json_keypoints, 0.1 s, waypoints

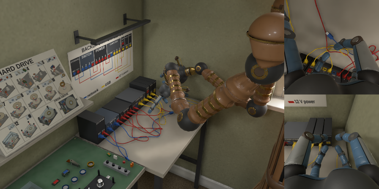R 762 -376 167, 89 0 -45, -32 -70 -64, 43, tips 0 -31 179, 31 0 179, 0 31 179, -31 0 179. L 637 -191 79, 10 -18 -98, -88 44 -17, 26, tips 0 23 163, 146 0 157, 0 -23 163, -146 0 157. Base. Camera -10 1200 1011, 45 -75 -49, -85 -52 0
{"right": {"points": [655.1, -375.6, 220.8, 772.4, -353.9, 187.1, 752.5, -397.9, 147.3], "thumb": [0.0, -31.0, 178.9], "index": [30.8, 0.0, 178.9], "middle": [0.0, 31.3, 178.8], "ring": [-31.1, 0.1, 178.9]}, "left": {"points": [625.4, -170.0, 196.8, 616.9, -181.0, 75.4, 657.8, -201.2, 83.2], "thumb": [0.0, 23.1, 162.9], "index": [146.4, -0.3, 157.3], "middle": [-0.1, -22.8, 162.7], "ring": [-145.9, 0.0, 157.5]}, "base": [0.0, 0.0, 0.000]}

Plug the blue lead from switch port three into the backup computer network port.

{"right": {"points": [655.2, -379.0, 219.7, 772.6, -357.0, 186.0, 752.6, -401.1, 146.0], "thumb": [0.0, -31.4, 178.9], "index": [30.9, 0.0, 178.8], "middle": [0.0, 31.7, 178.9], "ring": [-32.1, 0.1, 178.7]}, "left": {"points": [625.1, -172.7, 196.1, 617.3, -184.1, 74.8, 657.6, -203.7, 82.5], "thumb": [0.0, 23.3, 163.0], "index": [146.2, -0.3, 157.5], "middle": [-0.1, -22.5, 162.4], "ring": [-145.3, 0.0, 158.0]}, "base": [0.0, -8.6, 0.000]}
